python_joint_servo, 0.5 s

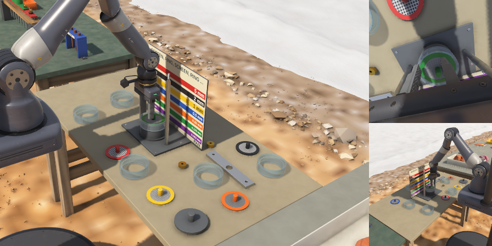R joints 1 55 88 0 36 -1, 521 -6 119, 1 0 -100, 0 100 0, 42. Torso joints 581. Base. Camera -227 -1226 975, 51 67 -53, 81 -58 5
arm.servo_j([0.016, 0.959, 1.539, 0.007, 0.635, -0.023])
arm.gripper.move(0.042)
torso.move(0.581)
base.move(0.000, 0.000, 0.000)

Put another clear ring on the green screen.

arm.servo_j([0.239, 0.931, 1.790, 0.008, 0.417, -0.250])
arm.gripper.move(0.105)
